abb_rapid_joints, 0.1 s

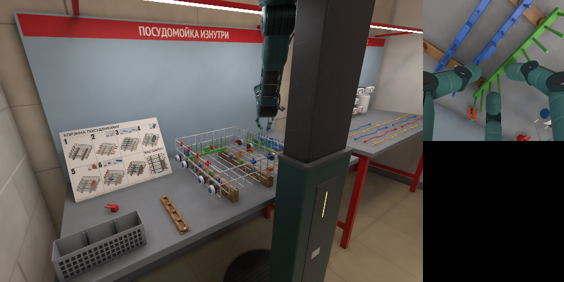R joints 37 16 91 -26 -78 -138, 404 -300 140, 0 1 -100, -17 99 1, 32, tips 0 -24 152, 21 12 152, -21 12 152. Torso joints 828. Base. Camera -478 595 505, 81 -47 -34, -51 -86 -4
MoveAbsJ [36.8,16.4,91.4,-26.4,-78.3,-137.8], vmax, fine, tool0;
g_MoveTo 32.1;
Set_thumb [0.0,-24.2,152.3];
Set_index [21.2,12.2,152.4];
Set_middle [-21.1,12.2,152.3];
Set_torso [828.3];
Set_base [0.0,0.0,0.0];

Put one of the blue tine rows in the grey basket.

MoveAbsJ [40.4,21.6,78.7,-29.4,-73.2,-130.8], vmax, fine, tool0;
g_MoveTo 32.2;
Set_thumb [0.0,-24.2,152.2];
Set_index [21.4,12.6,152.0];
Set_middle [-21.2,12.5,152.0];
